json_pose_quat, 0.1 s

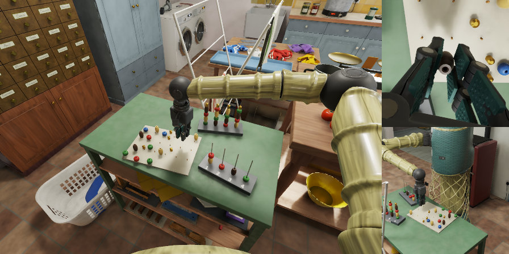R 717 37 103, 1 0 -100, 54 84 1, 17. Base. Head 0 43. Camera 133 0 681, 74 0 -68, 0 -100 0
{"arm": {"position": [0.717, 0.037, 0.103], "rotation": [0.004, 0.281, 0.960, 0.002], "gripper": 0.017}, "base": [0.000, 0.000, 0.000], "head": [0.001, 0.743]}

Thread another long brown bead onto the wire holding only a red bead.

{"arm": {"position": [0.694, -0.001, 0.136], "rotation": [0.001, 0.282, 0.959, 0.000], "gripper": 0.014}}
